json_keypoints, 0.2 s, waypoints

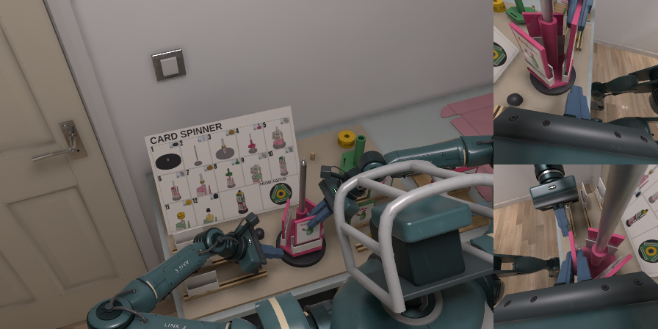R 400 19 182, 1 71 -70, 100 0 1, 7. L 377 119 118, 1 -79 -61, -100 0 -1, 0. Base. Camera -299 335 1202, 67 -15 -73, -29 -96 -6
{"right": {"points": [399.6, -66.0, 266.5, 386.9, 19.3, 182.0, 413.6, 19.3, 182.2]}, "left": {"points": [375.6, 213.5, 191.7, 366.8, 118.6, 118.0, 386.8, 118.7, 118.3]}, "base": [0.0, 0.0, 0.000]}

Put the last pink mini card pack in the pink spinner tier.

{"right": {"points": [404.6, -64.9, 261.1, 391.4, 20.5, 176.7, 419.0, 20.5, 176.8]}}
